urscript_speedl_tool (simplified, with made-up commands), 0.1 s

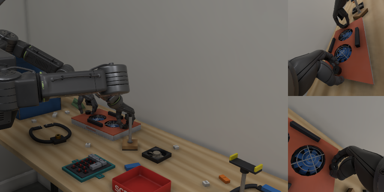R -66 587 1388, 0 100 0, 83 0 56, 21, tips 10 22 104, 21 54 105, 6 57 106, -8 36 47, -19 35 43. L -247 589 1540, 0 100 0, -100 0 2, 35, tips 12 -15 104, 20 -63 105, 5 -63 105, -8 -34 55, -18 -33 50. Base. Camera 629, 1 31 95, 100 -3 0

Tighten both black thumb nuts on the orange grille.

right: speedl(in_tool([0.000, 0.000, 0.000, 0.00, 0.00, 0.00]), a=5)
right: rq_move(183)
right: set_thumb([-0.005, -0.021, 0.003])
right: set_index([0.004, 0.019, 0.003])
right: set_middle([0.001, 0.014, 0.007])
right: set_ring([0.000, 0.000, 0.000])
right: set_little([0.000, 0.000, 0.000])
left: speedl(in_tool([0.000, 0.000, 0.000, 0.00, 0.00, 0.00]), a=5)
left: rq_move(135)
left: set_thumb([0.000, 0.000, 0.000])
left: set_index([0.000, 0.000, 0.000])
left: set_middle([0.000, 0.000, 0.000])
left: set_ring([0.000, 0.000, 0.000])
left: set_little([0.000, 0.000, 0.000])
set_base([0.000, 0.000, 0.00])
